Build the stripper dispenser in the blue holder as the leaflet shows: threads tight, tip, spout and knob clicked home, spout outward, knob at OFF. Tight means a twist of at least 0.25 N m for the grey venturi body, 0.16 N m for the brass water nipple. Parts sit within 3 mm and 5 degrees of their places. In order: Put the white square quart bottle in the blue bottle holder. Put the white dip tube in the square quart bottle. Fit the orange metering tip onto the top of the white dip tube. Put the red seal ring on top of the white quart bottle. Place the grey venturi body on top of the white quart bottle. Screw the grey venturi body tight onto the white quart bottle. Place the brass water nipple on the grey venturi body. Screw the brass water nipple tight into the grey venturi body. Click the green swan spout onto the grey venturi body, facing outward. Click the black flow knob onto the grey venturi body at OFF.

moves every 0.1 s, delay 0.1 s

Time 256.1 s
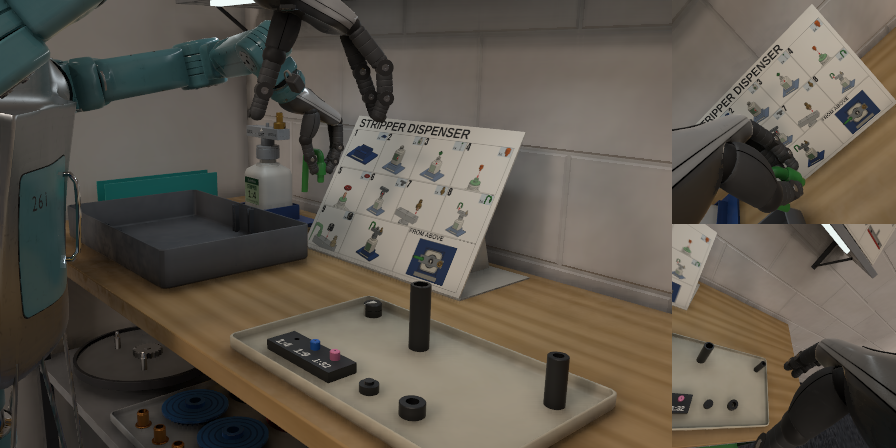C513 R499508423500600500599500511096t515488623i521606624m504606625e443494363 L497541548500600500424500435010t515468624i524442625m506442625e439499591

hold
hold
hold
hold
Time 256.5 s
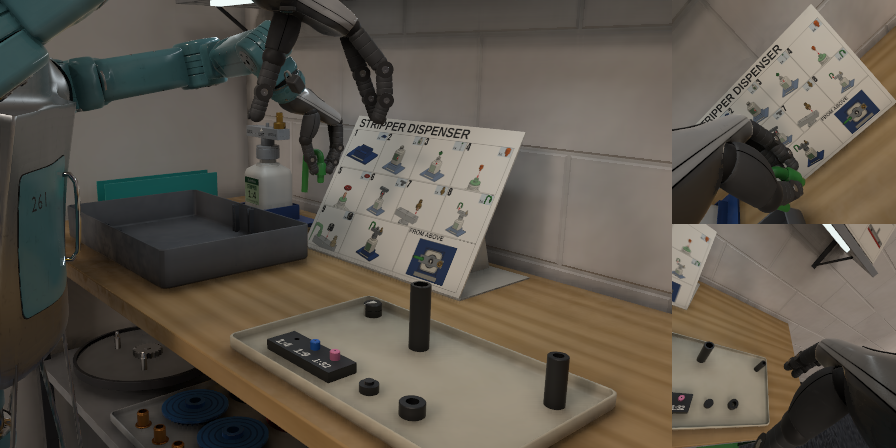C513 R499508423500600500599500511096t515488623i521606624m504606625e443494364 L498541547500600501424500435010t515468624i524442625m506442625e438499591

hold
L498498505
L495496513
L492493522
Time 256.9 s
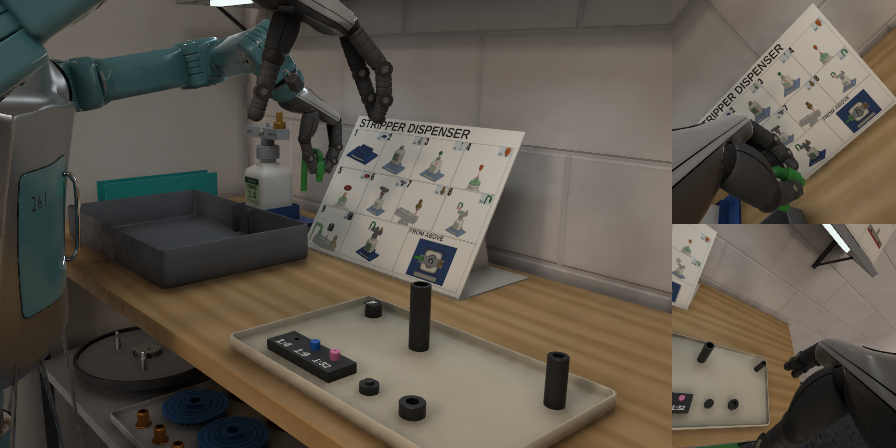C513 R499508423500600500599500511096t515488623i521606624m504606625e443494364 L496540549500600501424500435010t515468624i524442625m506442625e437499593

L489491531
L486488540
L484486546
L483484549500501500500
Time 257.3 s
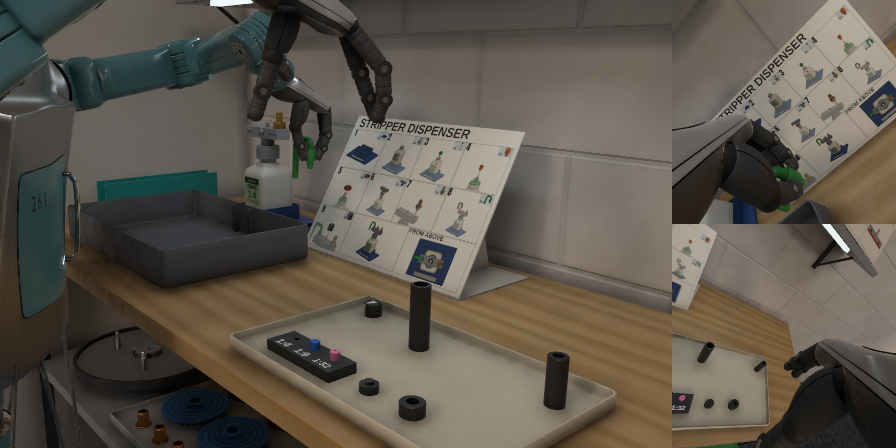C513 R499508423500600500599500511096t515488623i521606624m504606625e443494364 L492536562500600500424500435010t515468624i524442625m506442625e428499601

L482484551e457500524
L482484552e458501520
L482484552e461503516
L482485551
